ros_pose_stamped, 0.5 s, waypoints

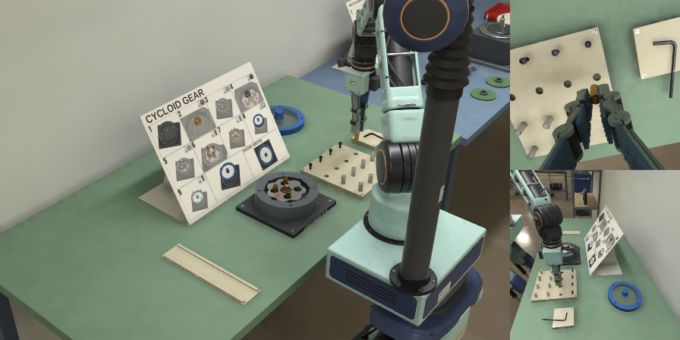R 394 -408 97, 0 0 -100, 4 -100 0, 11. Base. Camera -492 1080 1064, 54 -64 -55, -76 -65 0
pose: {position: {x: 0.3943, y: -0.4078, z: 0.0966}, orientation: {x: 1.000, y: 0.020, z: 0.001, w: 0.002}}
gripper: {position: 0.0109}
base: {forward: 0.0000, left: 0.0000, turn_left: 0.000}

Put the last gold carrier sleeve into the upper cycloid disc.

pose: {position: {x: 0.3888, y: -0.2888, z: 0.1230}, orientation: {x: 1.000, y: 0.020, z: -0.001, w: 0.001}}
gripper: {position: 0.0000}
